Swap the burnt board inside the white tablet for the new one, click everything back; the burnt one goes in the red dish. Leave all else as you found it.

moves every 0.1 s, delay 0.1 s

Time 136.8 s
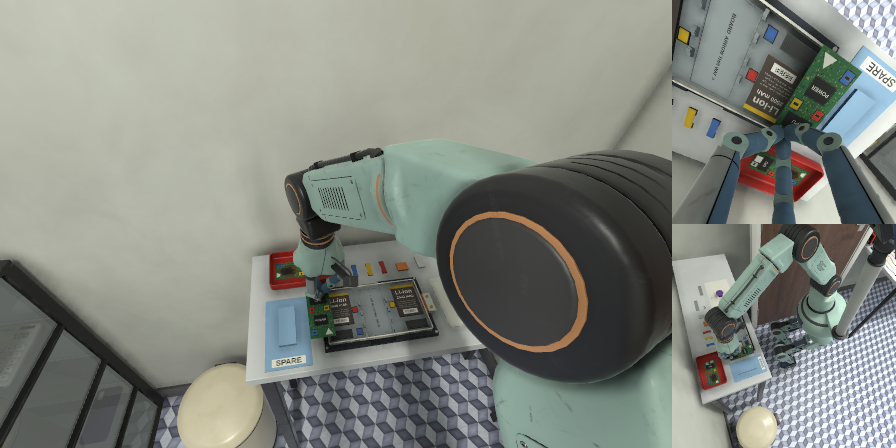C543 R498634351500600500401500485001t500492646i508503646m491504646e533531282

R552500510
R546502508t500507496m511494493
R537507506i489494493m512494493
R523507504500501500500t500508495i488494492m513493492
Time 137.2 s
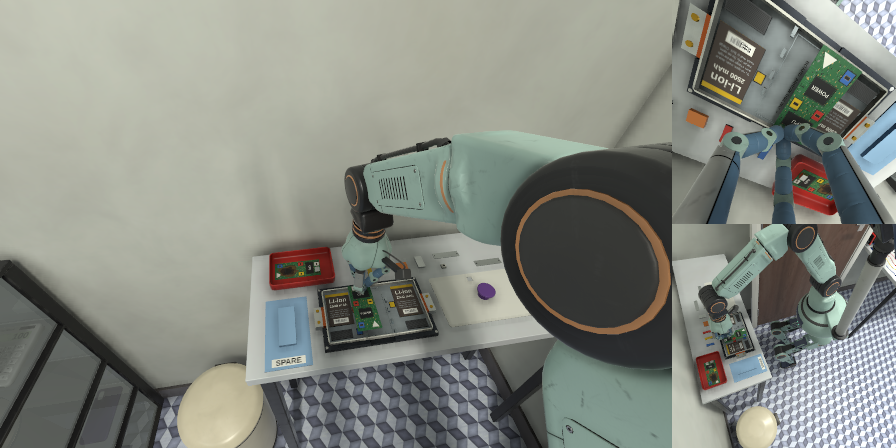C543 R520635354500600500401500484001t500492646i508503646m492504646e542529282

R509504502
hold
Ri487494492
Rt500509496
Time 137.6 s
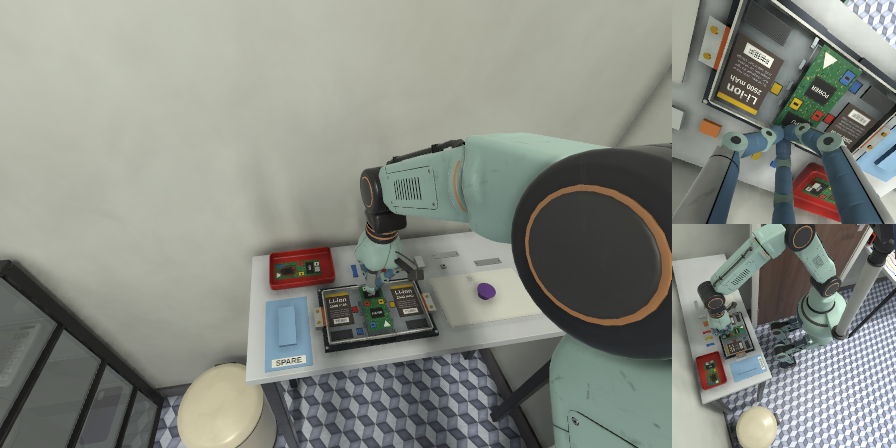C543 R524636355500600500401500485001t500492645i507503646m491504646e544529283

R500504499500500501500
R501511499500501505500
R501512499500501506500
R501506499
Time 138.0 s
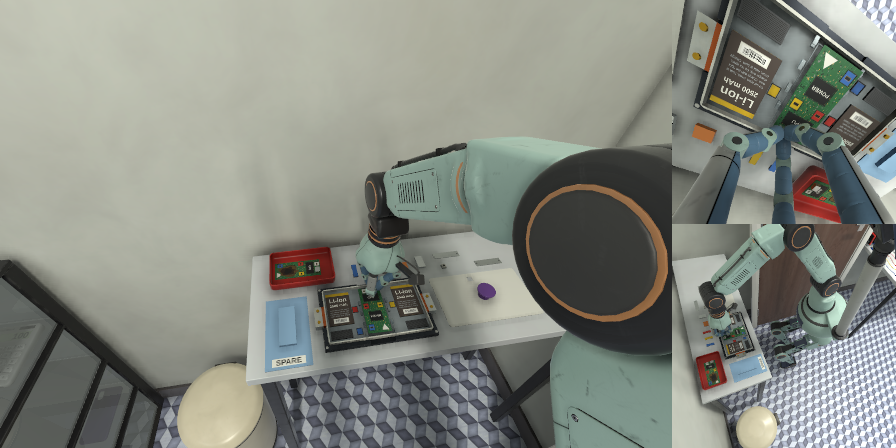C543 R524639355495600500401495486001t500492646i507503646m491504646e545530283

hold
hold
R500501500
R500501501
R501501502
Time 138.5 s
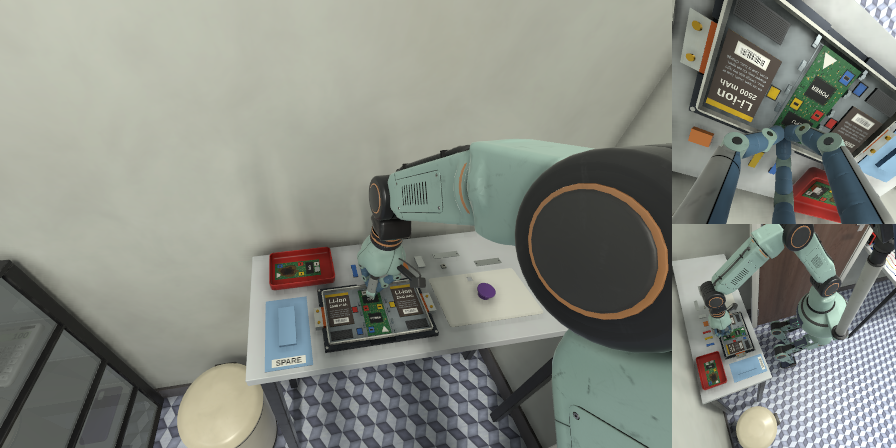C543 R524640355494600501401494486001t500492646i507504646m492504646e545530284

R502501502
R502501502
R501501502
R500501501502500498500
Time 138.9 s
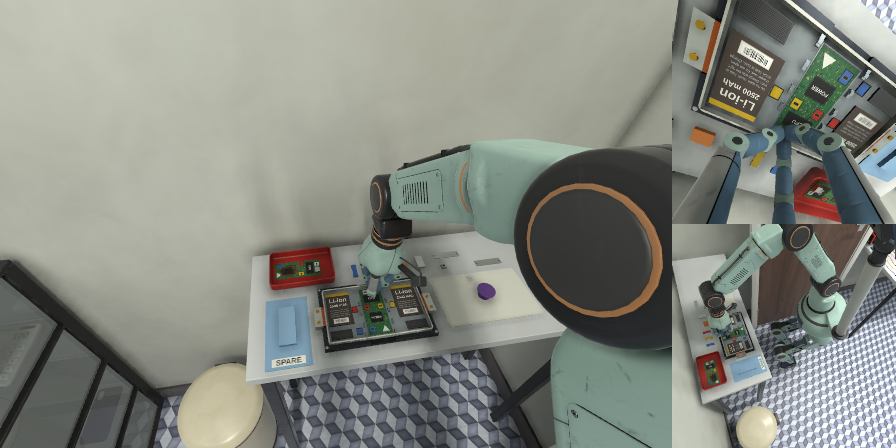C543 R525640355494600500401494486001t500492646i508504646m492505646e545530284

R500501501503500497500
R499502501504500497500
R499502500503500498500
R498502499
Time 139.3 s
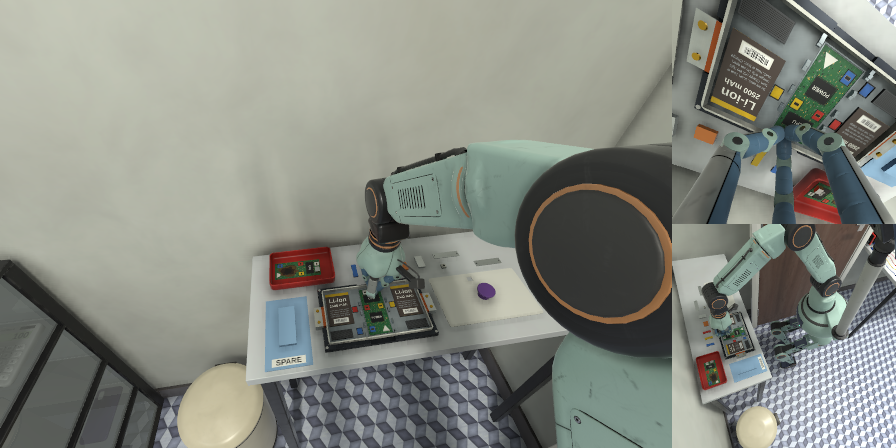C543 R525640355498600505401498486001t500492646i508504646m492505646e545529283

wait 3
Rt500507496i489494493m512494493
Rt500502498i495498496m505497496
Rt500496500i502502499m498502499
Rt500494501i505504501m496503501
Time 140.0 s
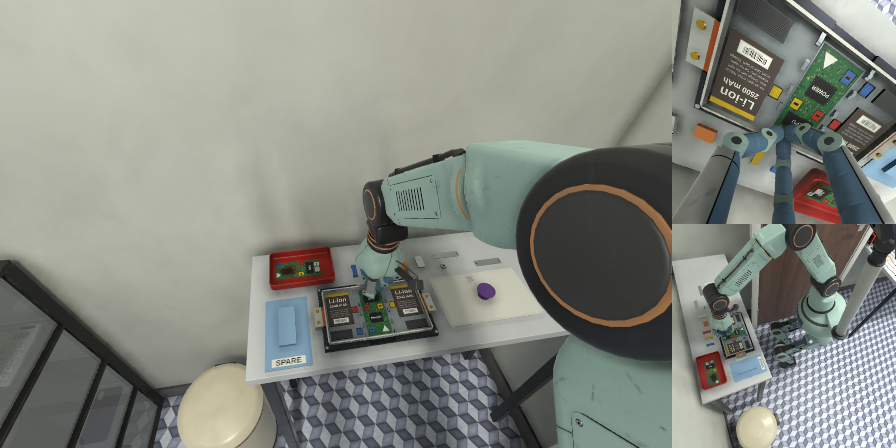C543 R524640355498600505401499486002t500491645i508504646m492504646e544529282

Rt500493502i506504502m495504501
Rt500493502i504502501
R500496501500503500500t500493502
R499487502500508499500t500495502m496502502
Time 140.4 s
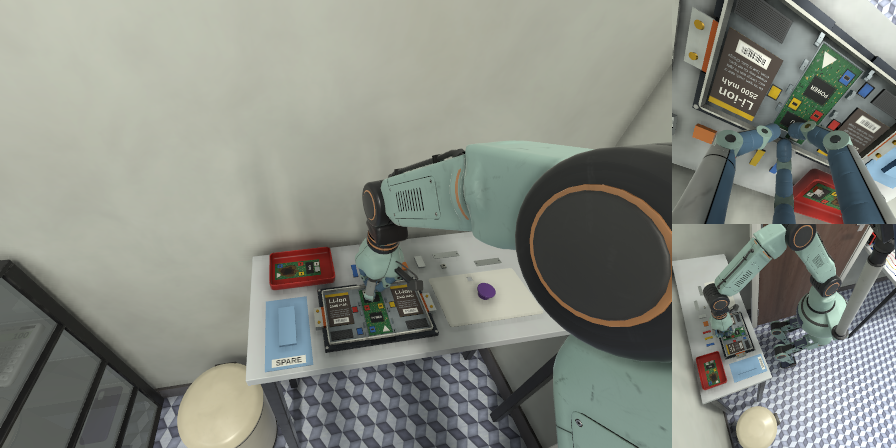C543 R524640355498600505401499487012t500485646i513507647m489507645e544529282

R497483505500517499500t500500501m498501501
R495487509499529500500t500502499m500499500
R493492512498537500500t500503499m501499500
R493495512499539500500
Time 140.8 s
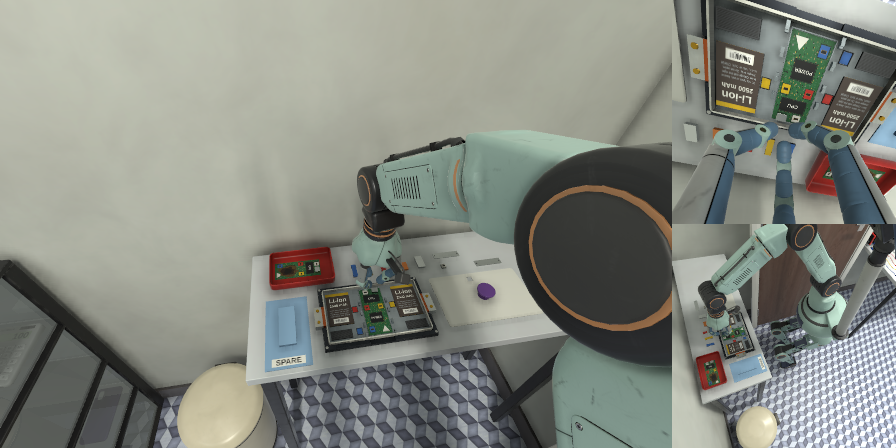C543 R523634358500600504402499520015t500484647i513507646m486508647e544529282

R494497512499540500500
R494498511499539501500
R494499511499539501500
R494499512499540500500
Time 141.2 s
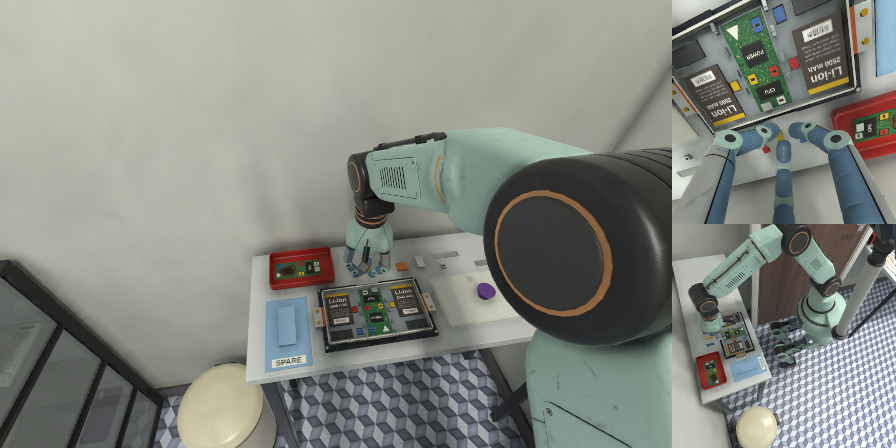C543 R520633363501600502430500572013t500485647i513507646m487507647e542532286

R493499513499539501500
R492499515500537501500
R493499512500528501500
R497499506500512500500
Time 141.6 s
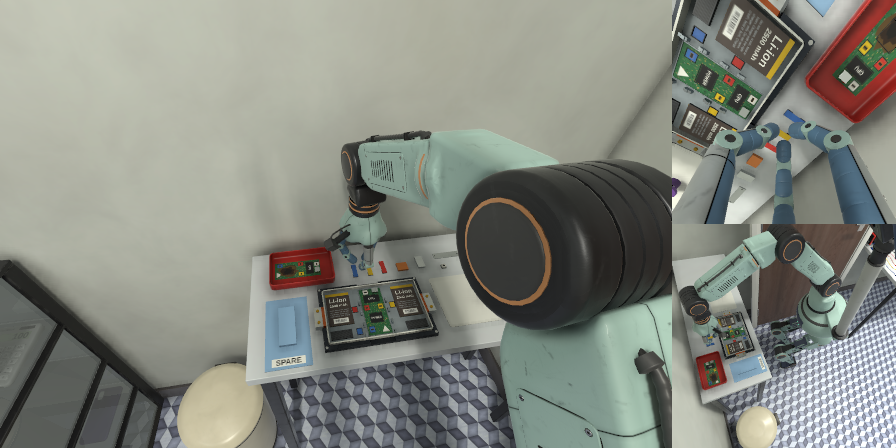C543 R517632369500600500480500598013t500485647i513507646m487507647e540537291

R500500501500503500500
hold
hold
R497512497500501500500
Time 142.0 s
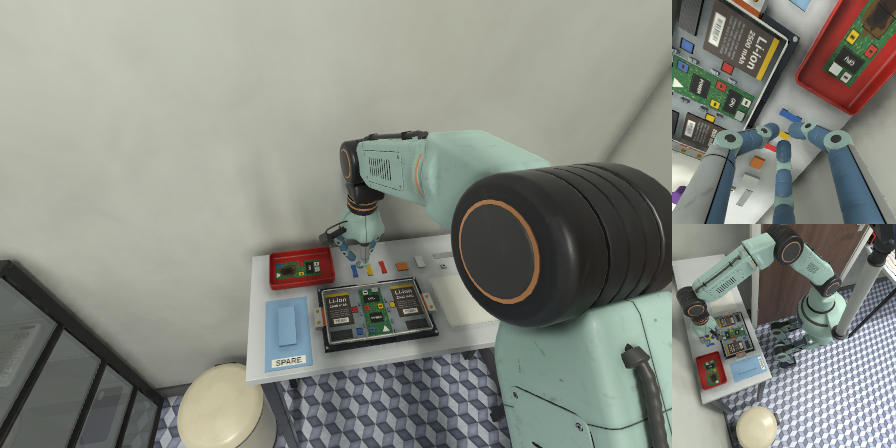C543 R516632369500600500486500599013t500485647i513507646m487507647e539539292

R495524495
R496526496500501500500
R498521498
R500512499
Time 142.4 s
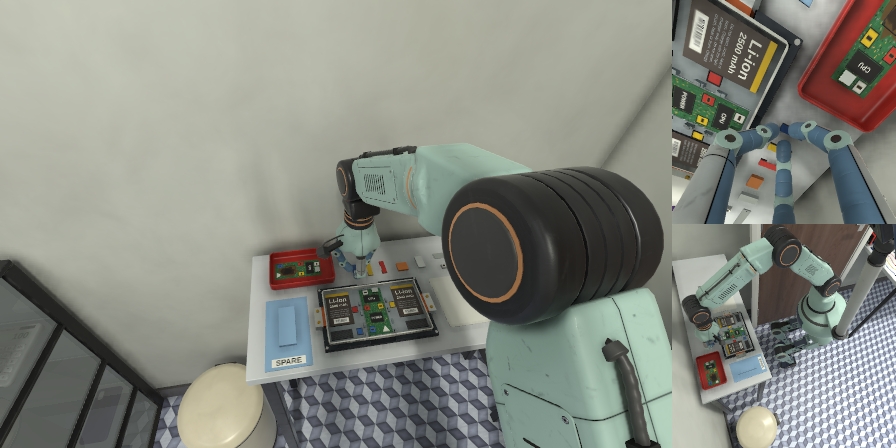C543 R515641368500600499488501599013t500485647i513507646m487507647e538540293

hold
hold
hold
Rt500505500i496498500m505497500
hold
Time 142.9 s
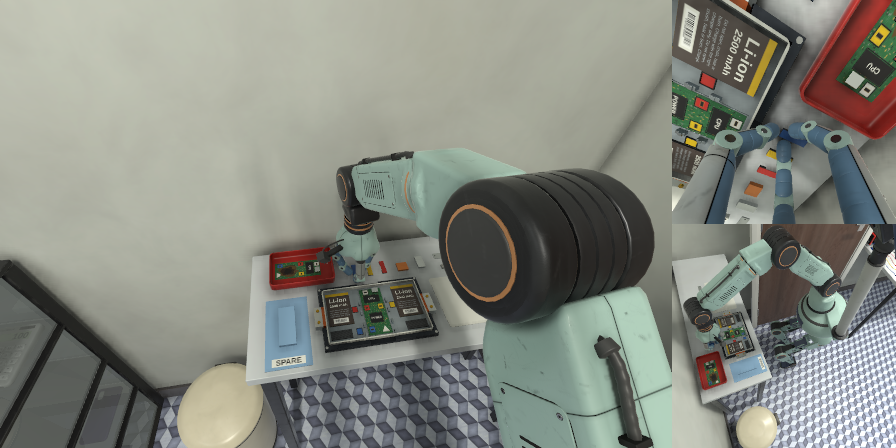C543 R515643368500600500488500599013t500486647i513507646m487507647e538541294

Rt500505500i496498500m505497500
Rt500505500i498499500
Rt500505500i500501500m501500499
Rt500501499i498499499m504499498
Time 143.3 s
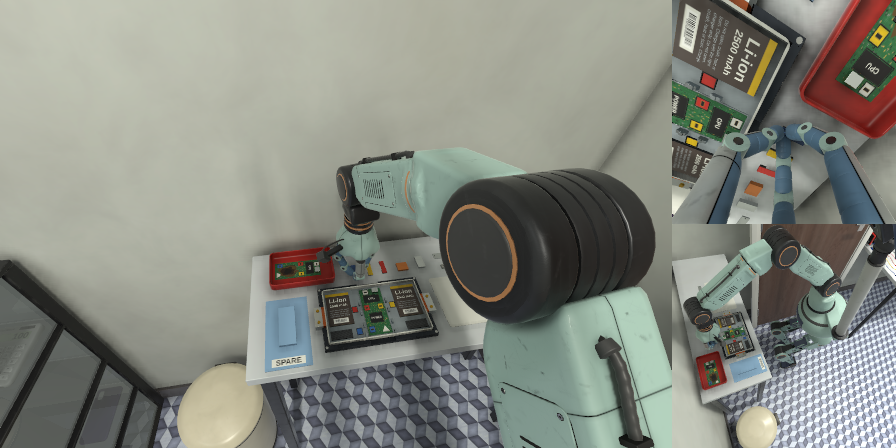C543 R515643368500600500488500599003t500492647i510505647m492504647e538541294

Rt500504497i493496497m509495496
Rt500507496i489493495m512493494
Rt500508496i488494494m513493493
R500499500i488494493
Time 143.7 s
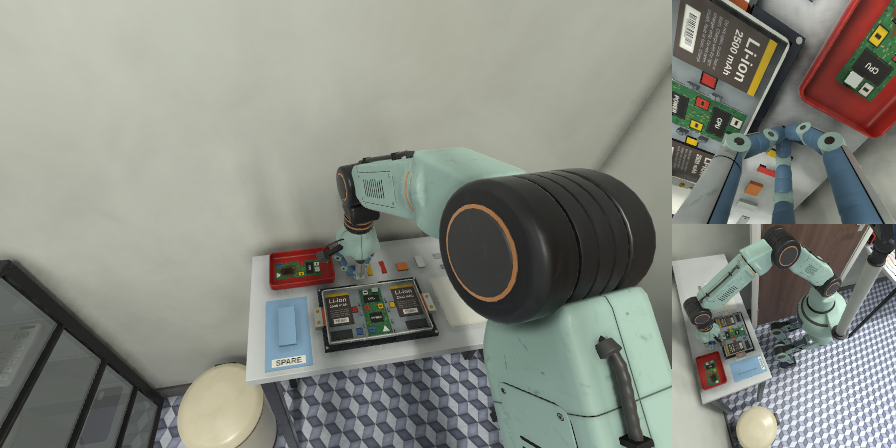C543 R515643368500600500488500599000t500494646i509504647m493503647e538541294

R500495500500498500500
R500485498500488500500
R501478494500477500500
R503481486500468500500
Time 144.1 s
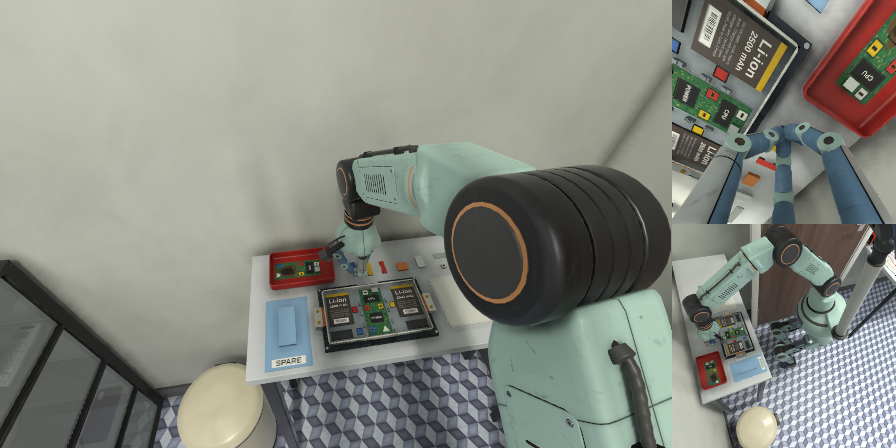C543 R515638367500600500475500597000t500494646i508503646m493503647e538540292

R504488478500462500500
R504494475500461500500
R504498476500461500500t500505498i492497496m509495495
R505499476499461500500t500502499i495499498m506497497
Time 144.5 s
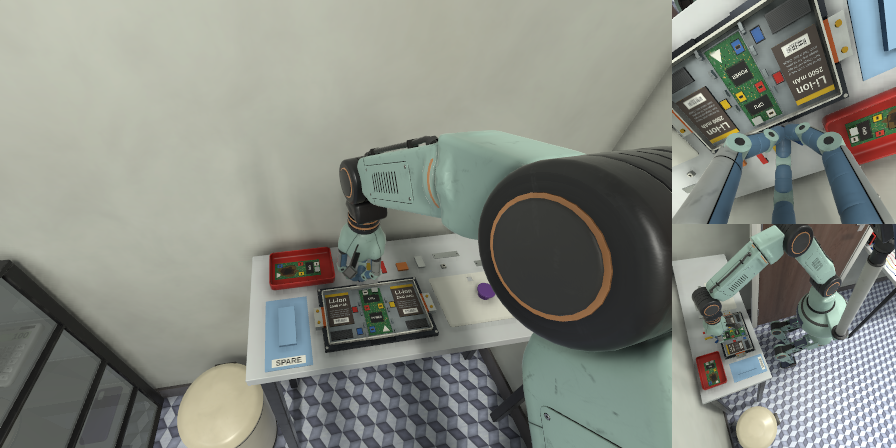C543 R517634358500600501428500569000t500494646i508503646m493503647e541532285

R505500476499460500500
R505500474499460500500i496499498m505498497
R505500472500461500500
R506501467500468500500
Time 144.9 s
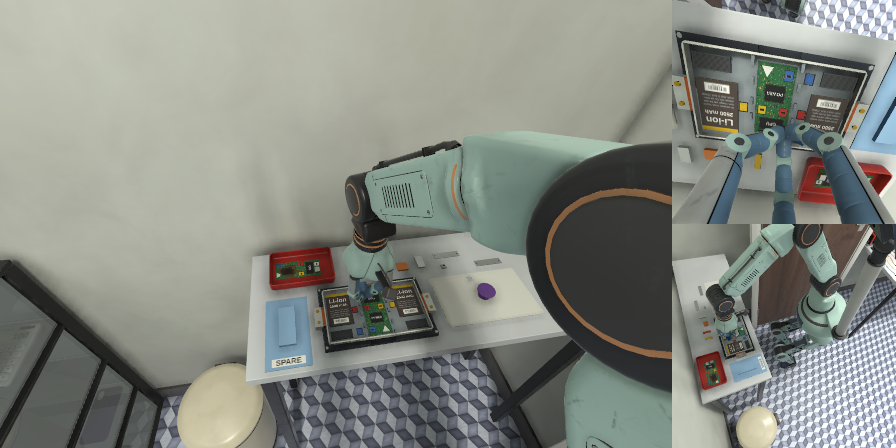C543 R519634347500600500401500516000t500493646i509504647m493504647e543526278

R507502464499476500500i495499498
R505506472499487500500
R503510482
R501508492
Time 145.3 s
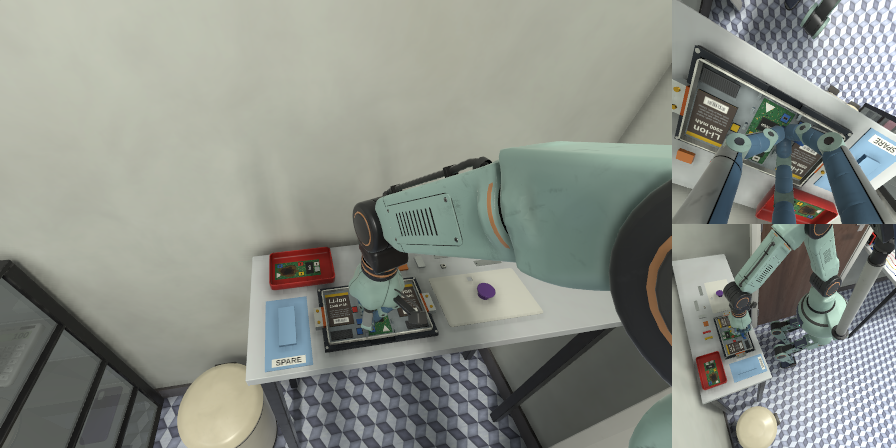C543 R521636334500600500401500486000t500493646i508504647m493504647e546520270

hold
R500501500500500500500
hold
hold
R500506500
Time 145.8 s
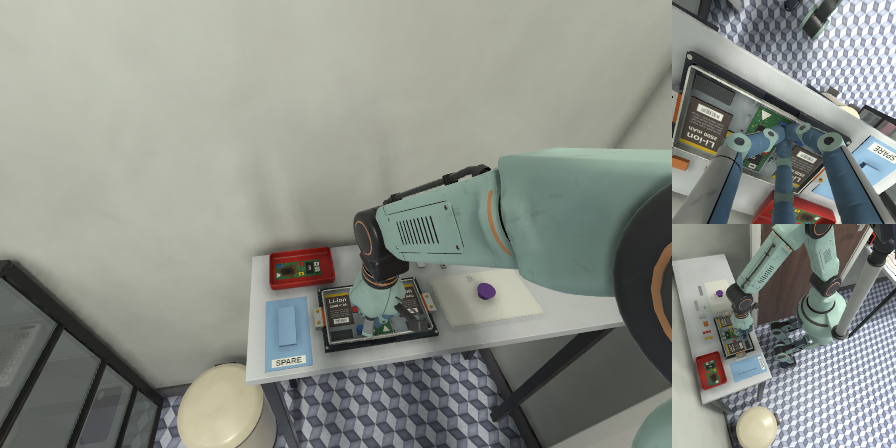C543 R521638332500600500401500486000t500493646i508504647m493504647e546520269

R500511501
R500508501m506497497
hold
Rt500504498i494498497m507496496
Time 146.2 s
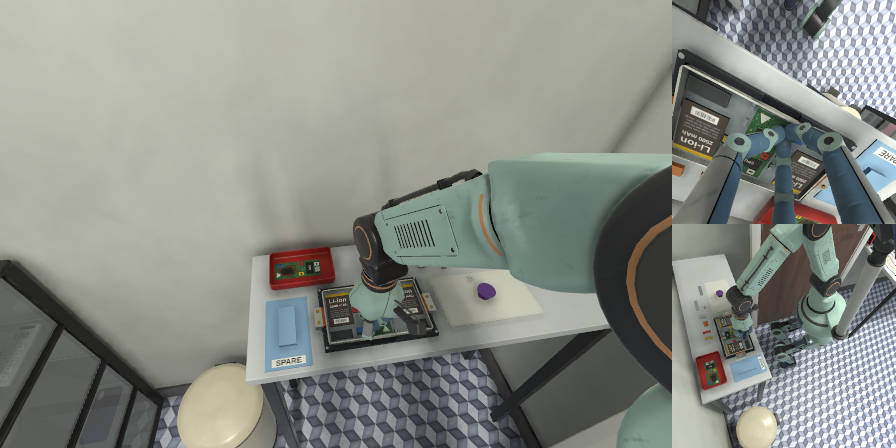C543 R521640332500600500401500486000t500493646i509504647m493504647e545521271

Rt500507496i490495494m511494493
Rt500508496i489495494m512493493
Rt500504497i492497495m508496495
Rt500497499i499501498m500500498
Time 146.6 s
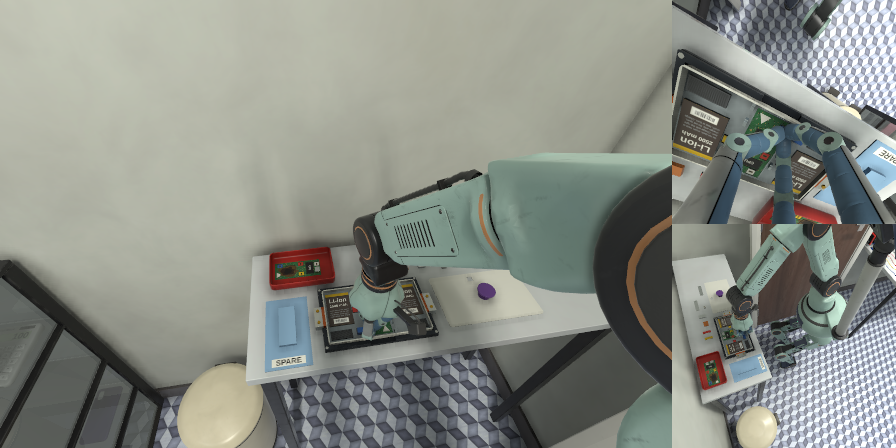C543 R521640332500600500401500486000t500493646i509503646m493503647e545521271

Rt500492501i504504500m495504500
Rt500493501m494504500
Ri505504502m494504501
R500498500m495504501
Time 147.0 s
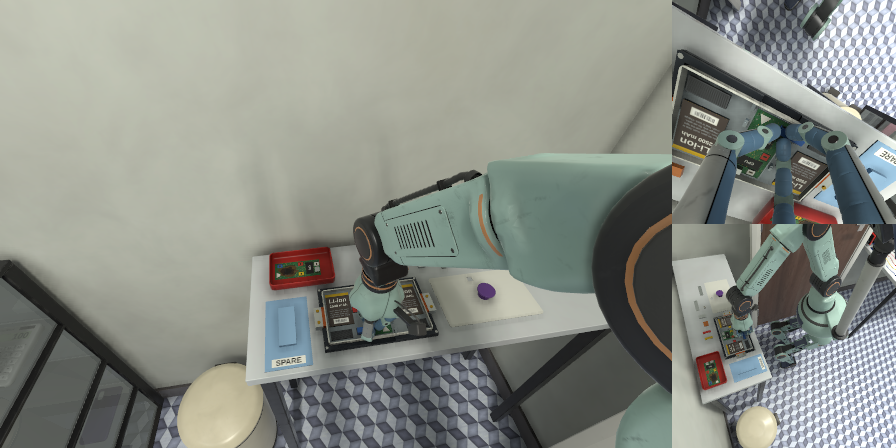C543 R521641332500600500401500486009t500486647i510505645m490505645e545521271

R501489504i504504502m496504502
R503480511500503500500i503503501
R508483524500518500500i501500500m500500501
R511490536500534500500i499499499m502499499
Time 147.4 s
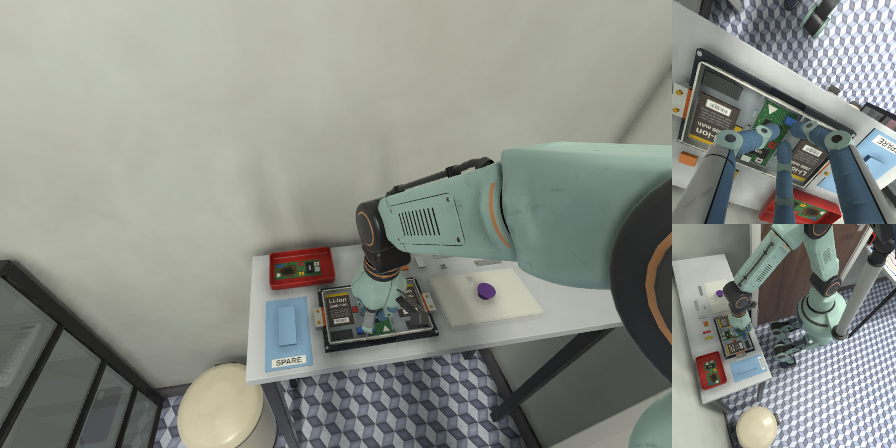C543 R522635336500600500400500492016t500486646i514509647m485509647e546520270

R512496538500542500500m502498499
R511498533500544500500
R510499531500544500500
R510499531501545499500
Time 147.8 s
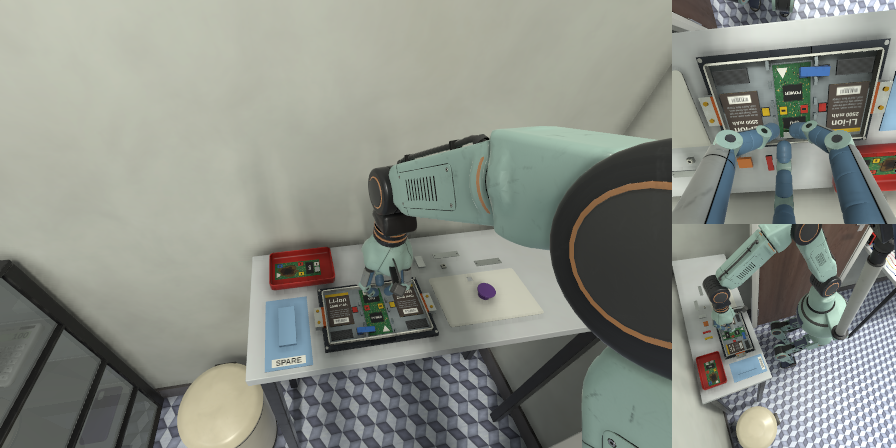C543 R527633352500600500415500553014t500486646i513508646m487508646e546525278

R510499531501545499500
R510499533500544500500
R510500532500537500500
R509500529501529500500
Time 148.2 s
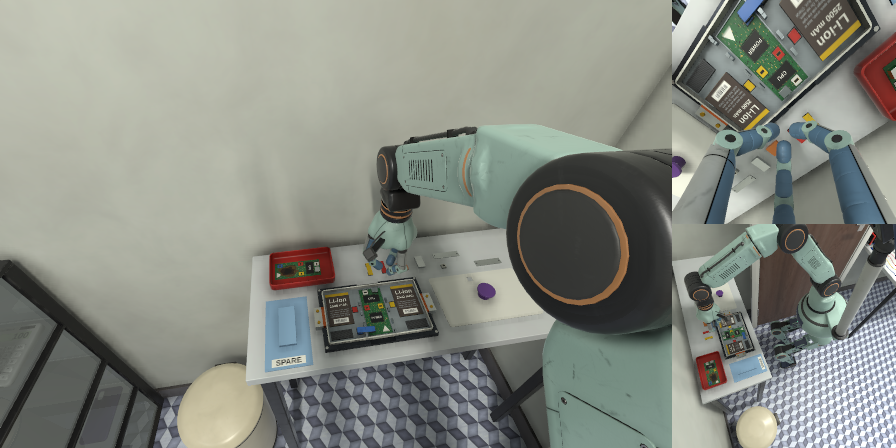C543 R532632366500600499466501594014t500486646i513508646m487507646e546533287

R506500518501516500500
hold
hold
hold
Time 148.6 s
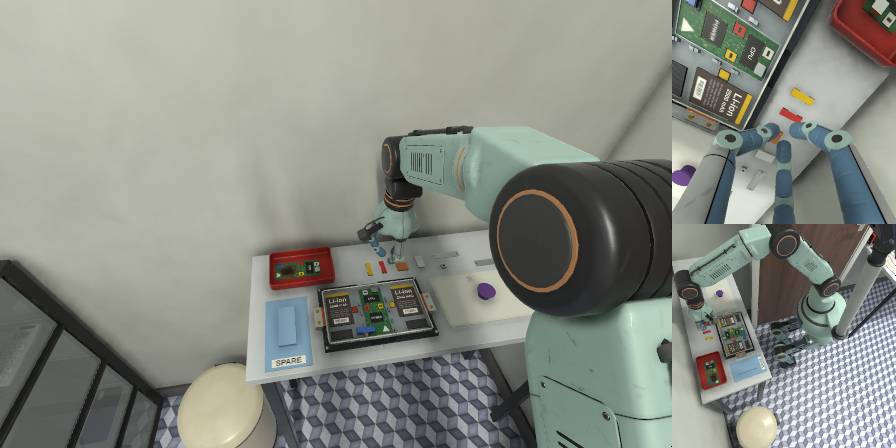C543 R534632372500600500486500599014t500486646i513508646m487507646e547538292

R497512497
R495524495500499500500
R495526497
R497521498
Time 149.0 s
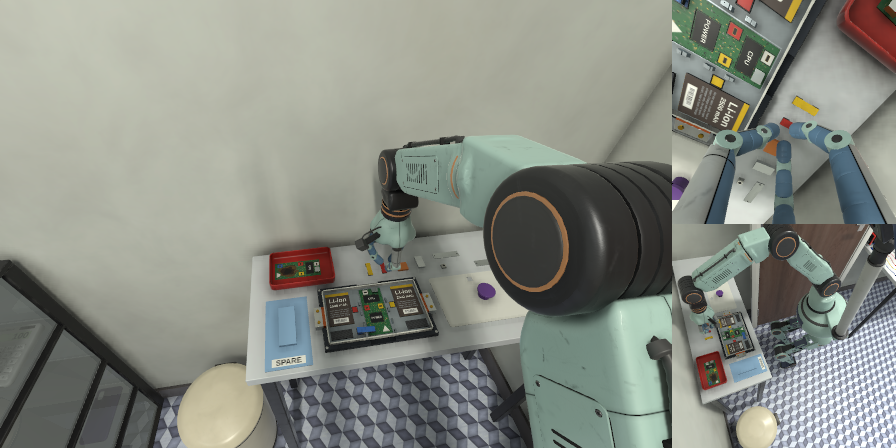C543 R533639371500600500485500599014t500486646i513508646m487507646e546539293

R499512499
hold
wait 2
Rt500505500i496498500m504498500
hold
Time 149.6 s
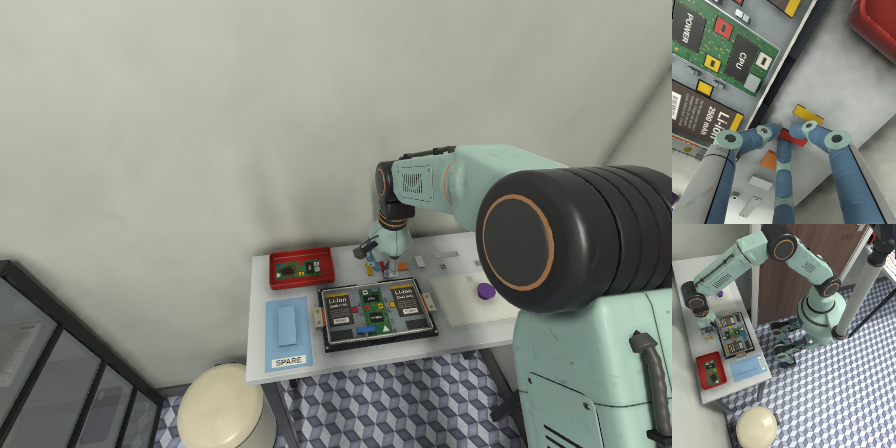C543 R533643371500600500485500599014t500486646i513508646m487507646e546540294

Rt500505500i496498500m504498500
Rt500505500i496497500m504498500
Rt500505500i500499500m504498500
Rt500501499i498499499m502499499
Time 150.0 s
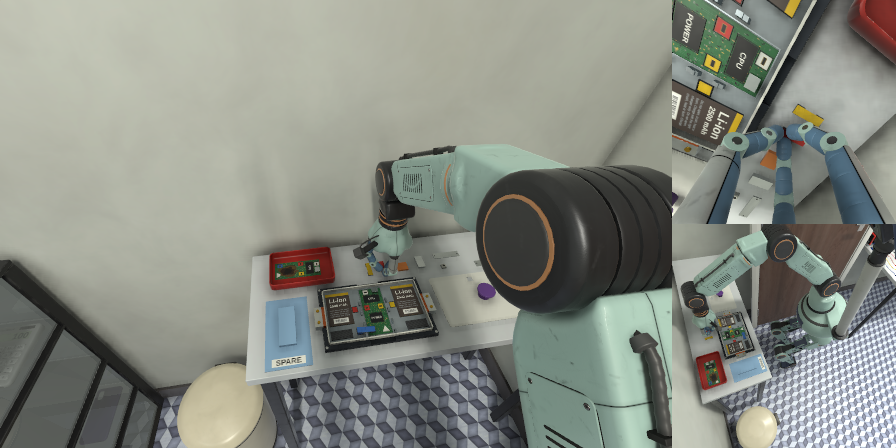C543 R533643371500600500485500599004t500491647i510506647m491505647e546540294

Rt500505497i493496496m507496496
Rt500508496i489494494m510494494
R500500500m510494494
R500497500i488494494m511494494
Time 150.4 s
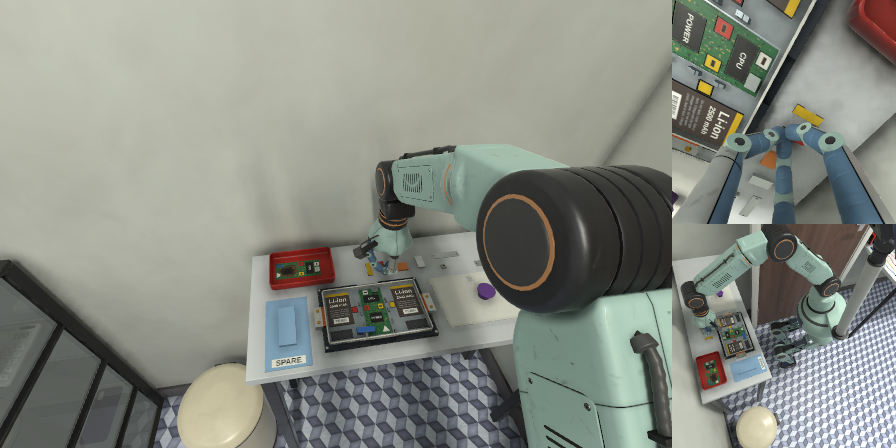C543 R532643371500600500485500599000t500494646i509504646m492504646e546540294

R499490499500492500500t500508496m512493493
R498480496500477500500
R496478491500465500500i488494493
R493484485500459500500
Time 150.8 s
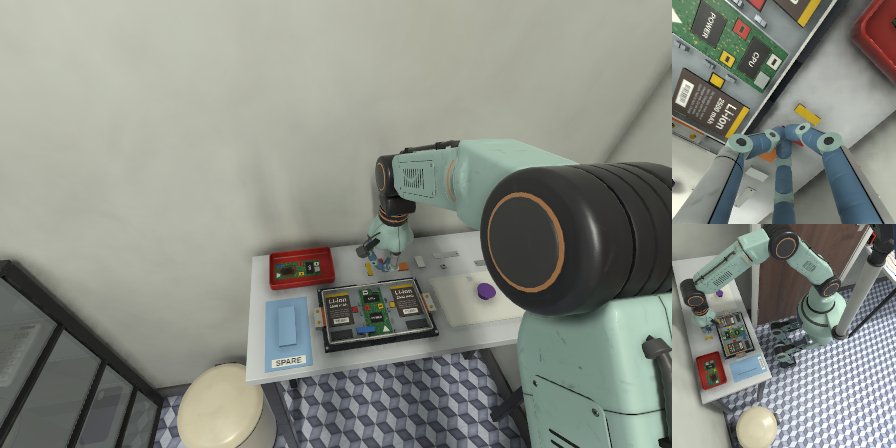C543 R532638370500600500469500595000t500495646i508504647m493504647e546538292

R491492481500458500500
R490497480500458500500
R489499479499456500500
R489499478499456500500t500502499i495498498m505498498
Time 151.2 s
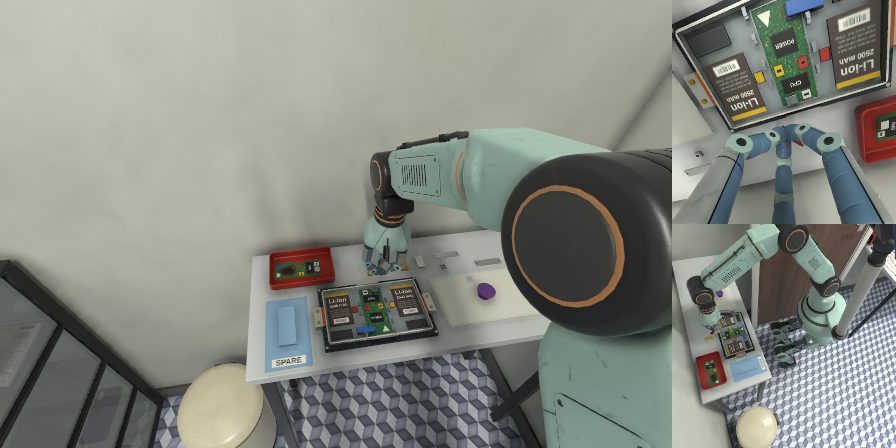C543 R528634362500600501418500558000t500495646i508504646m492504647e545532286

R488500475500458500500
R486501470500460500500
R486504472500471500500m505497497
R489509478499486500500
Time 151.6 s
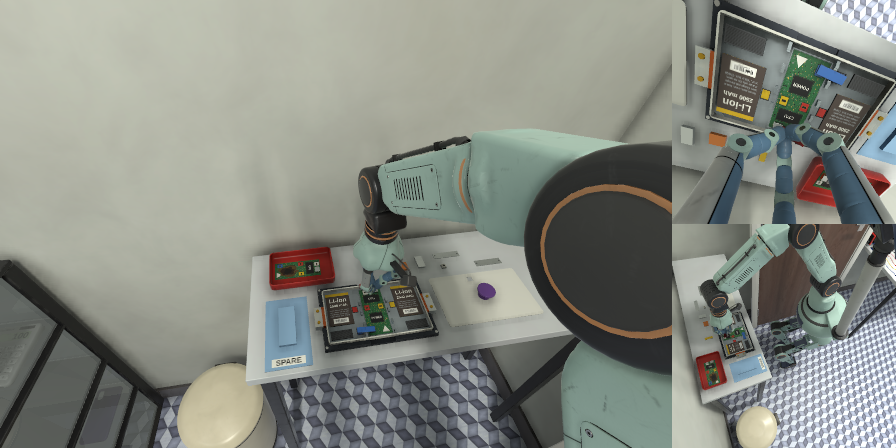C543 R523634351500600501400500498000t500494646i508504647m493505647e544527279

R493510487
hold
R500501499
Rt500502498m504498497
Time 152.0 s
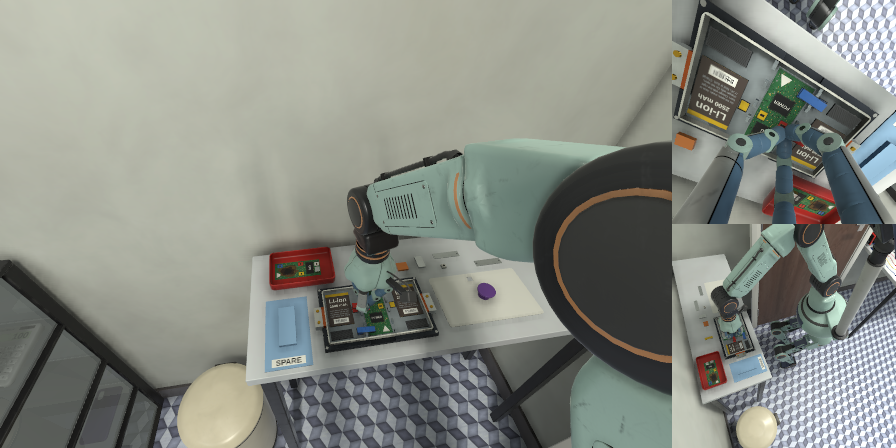C543 R519637345500600500401500485000t500494646i508504647m493505647e543525277

hold
hold
R500501500t500503499m505497498
R500507500
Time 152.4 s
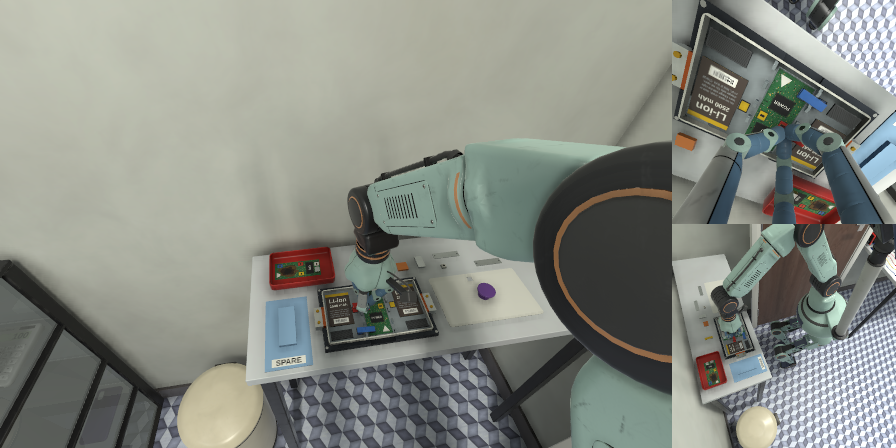C543 R519637345500600500401500485000t500493646i508504647m492504646e543525277

R500511500
R500508500
R501503500
hold
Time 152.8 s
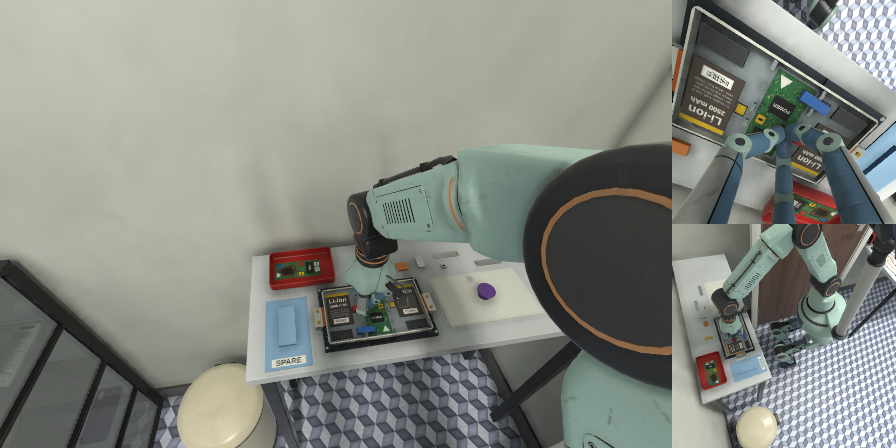C543 R519640345500600500401500485000t500493646i508504647m492504647e543526278

Rt500506497i492496495m509495495
Rt500508496i490495494m510494494
Rt500504498i493497496m507497496
Rt500497499i500501498m500500498
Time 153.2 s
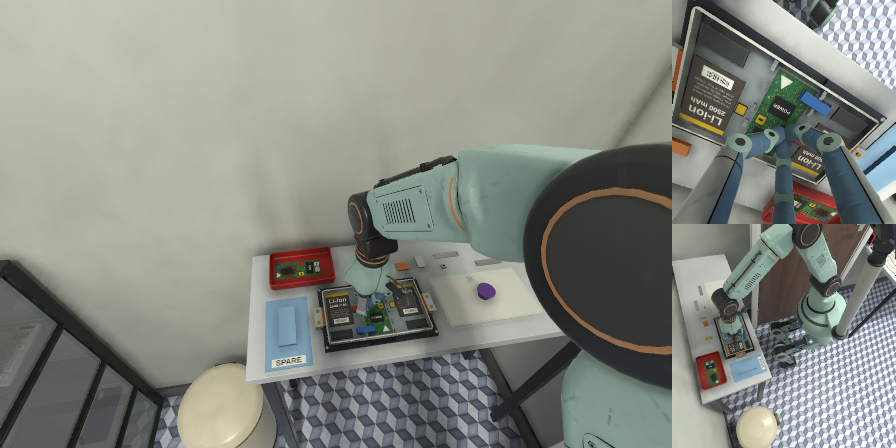C543 R519640345500600500401500485000t500494646i508504646m492504647e543526279

Rt500492500i504503500m495503500
R500501500i505504501
Rt500495501i505504501m495504501
R500499500500501500500i504503501m495504501
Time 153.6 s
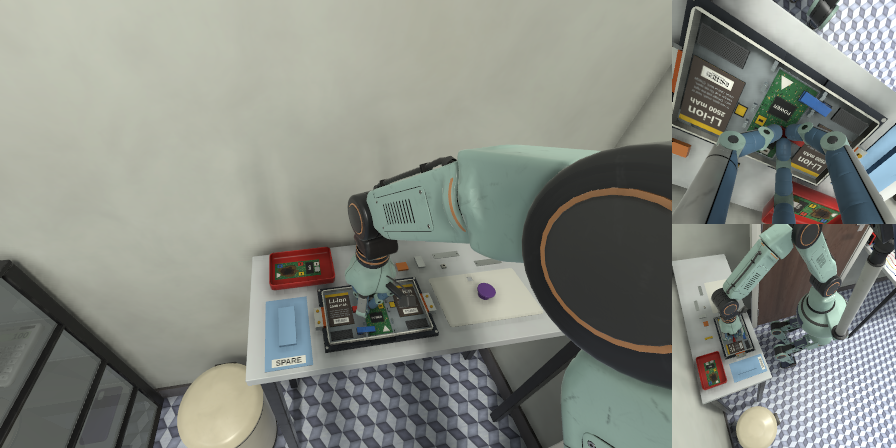C543 R519641345500600500401500485007t500487646i510505646m490505646e543527279

R500490503500503500500
R501481508500507500500i502502501
R503482515500521500500i500500501m500500501
R505489521500535500500i499499500m502499500
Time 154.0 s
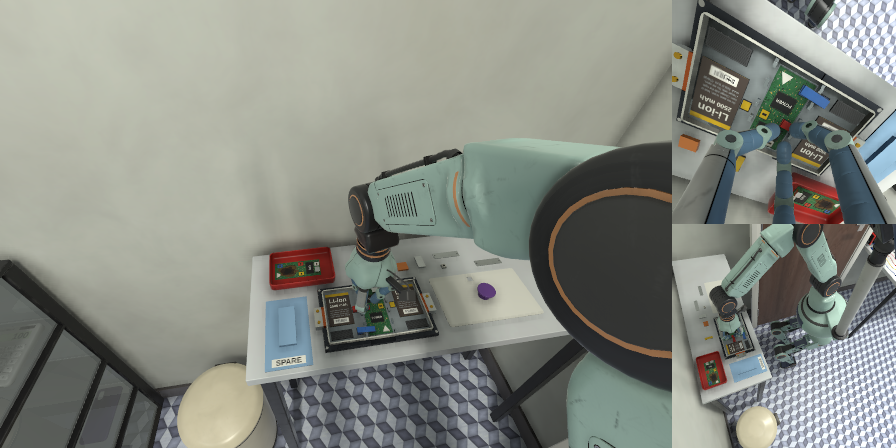C543 R520636346500600500400500491015t500486647i514508647m485509647e543526278

R505495523500541500500
R504498521501541500500
R504499520501541500500
R505499519500541500500
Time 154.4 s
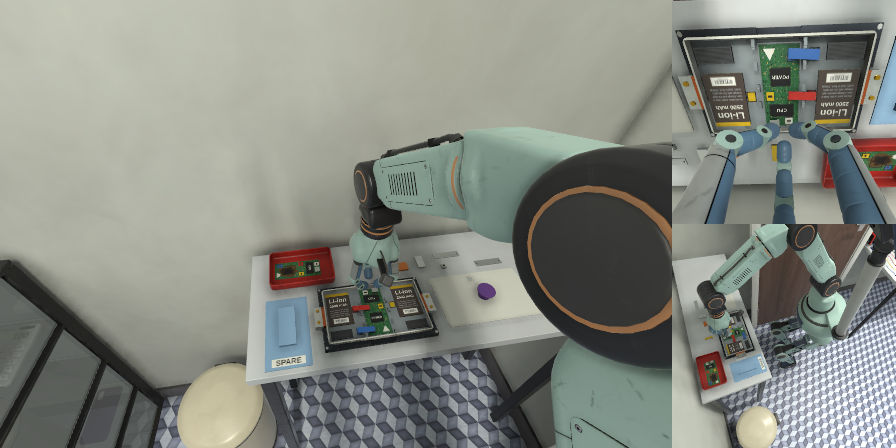C543 R522633356500600500412500547014t500486647i513507647m487508647e543529282

R505499520500541499500
R504499521500541499500
R505499523500538500500
R505499522501532500500
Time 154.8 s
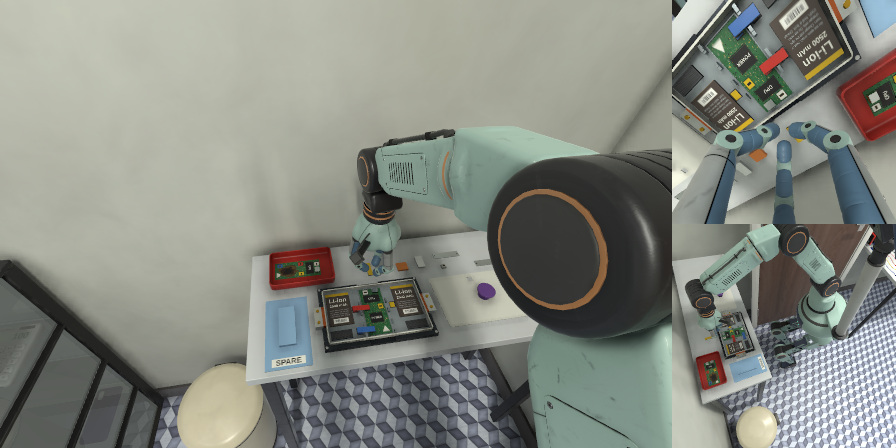C543 R524632364500600500457501590013t500486647i513507647m487508647e543534288

R503500514501519500500
hold
R500500500500501500500
hold
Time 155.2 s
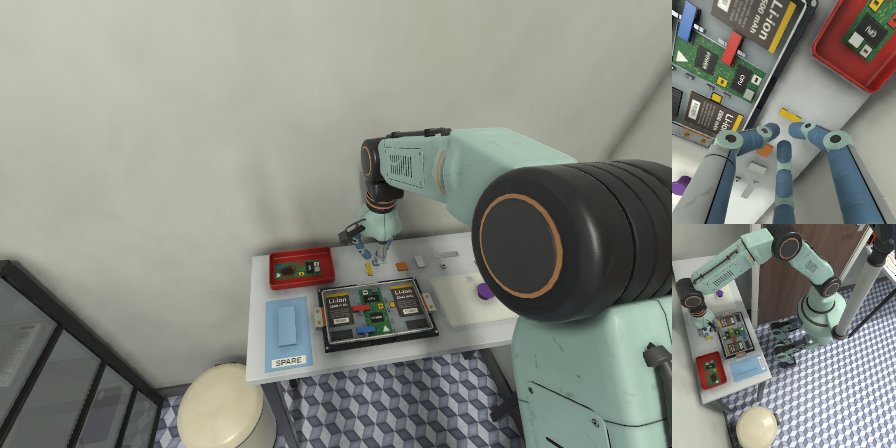C543 R525632371500600500486500599013t500486647i513507647m487508647e543538292

hold
R498513497
R496524495
R496525496
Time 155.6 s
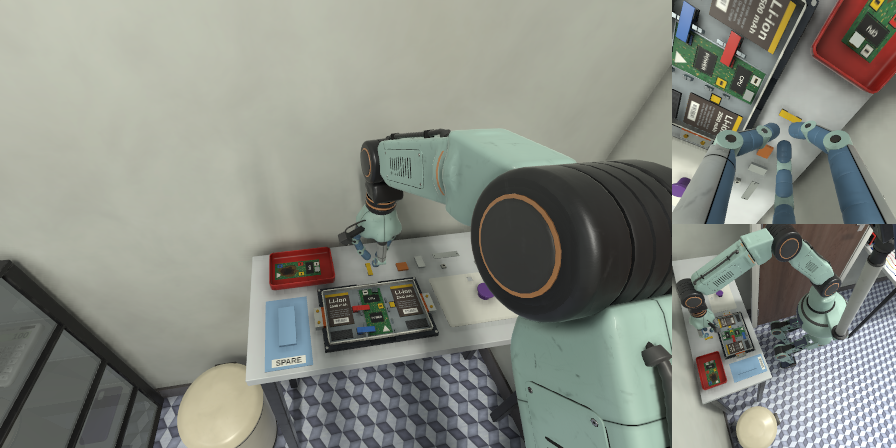C543 R525634370500600500486500599013t500486647i513507647m487508647e543538292

R498520498
R499513499
hold
R500500500
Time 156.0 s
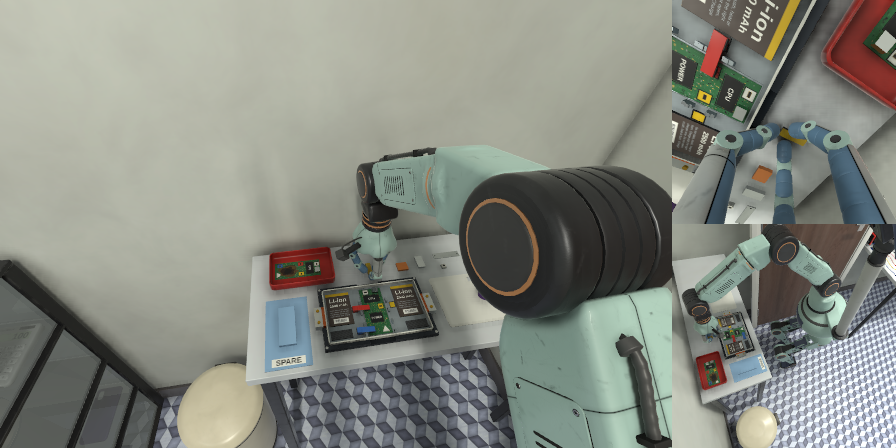C543 R524643369500600500486500599013t500486647i513507647m487508647e542541294

hold
Rt500505500i495498500m504497500
hold
Rt500505500i495497500m505497500
Rt500505500i499499500m503499500
